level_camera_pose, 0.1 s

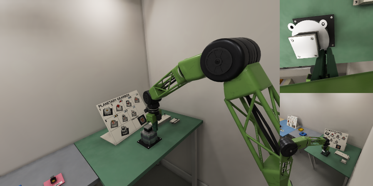R 49 479 775, 0 100 0, 63 0 78, 6. Camera 548, -3 26 97, 99 11 0
R512620444500600500563500578006

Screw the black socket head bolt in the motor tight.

R512620443500600500564500576000
